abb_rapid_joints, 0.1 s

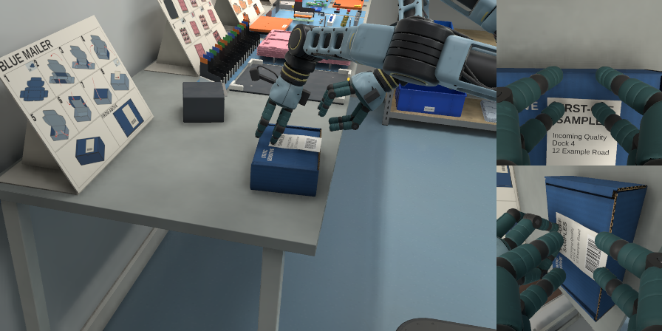R joints 120 27 -125 132 -136 68 114, 474 -57 120, 75 9 -65, -65 -8 -76, 26, tips 19 -21 131, 19 21 131, -19 21 131, -19 -21 131. L joints 102 1 -114 61 -85 67 -26, 605 -10 85, 33 2 -94, 6 -100 0, 27, tips 19 21 131, 19 -22 131, -19 -22 131, -19 20 131. Torso joints 619. Base. Camera 445 1103 592, 16 -87 -47, -98 -20 4
T_ROB_R: MoveAbsJ [120.0,26.7,-124.8,131.5,-136.1,67.9,113.9], vmax, fine, tool0;
T_ROB_R: g_MoveTo 25.6;
T_ROB_R: Set_thumb [18.9,-20.7,131.0];
T_ROB_R: Set_index [18.6,21.0,130.8];
T_ROB_R: Set_middle [-18.6,21.1,131.3];
T_ROB_R: Set_ring [-18.6,-20.7,130.8];
T_ROB_L: MoveAbsJ [102.3,0.8,-113.6,61.2,-85.2,66.8,-26.0], vmax, fine, tool0;
T_ROB_L: g_MoveTo 26.6;
T_ROB_L: Set_thumb [18.9,21.3,130.7];
T_ROB_L: Set_index [18.6,-21.5,131.1];
T_ROB_L: Set_middle [-18.6,-21.5,131.0];
T_ROB_L: Set_ring [-18.6,20.1,130.8];
Set_torso [618.6];
Set_base [0.0,0.0,0.0];

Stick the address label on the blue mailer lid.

T_ROB_R: MoveAbsJ [127.8,37.6,-124.0,128.3,-109.3,62.2,92.2], vmax, fine, tool0;
T_ROB_R: g_MoveTo 25.8;
T_ROB_R: Set_thumb [18.9,-21.5,130.8];
T_ROB_R: Set_index [18.6,21.2,130.2];
T_ROB_R: Set_middle [-18.6,20.9,131.2];
T_ROB_R: Set_ring [-18.6,-21.3,130.8];
T_ROB_L: MoveAbsJ [104.9,2.6,-113.1,65.7,-85.2,67.4,-23.7], vmax, fine, tool0;
T_ROB_L: Set_thumb [18.8,21.2,130.6];
T_ROB_L: Set_index [18.6,-21.5,131.0];
T_ROB_L: Set_middle [-18.6,-24.2,132.3];
T_ROB_L: Set_ring [-18.6,23.1,131.8];
Set_torso [617.7];
Set_base [0.0,0.1,0.0];
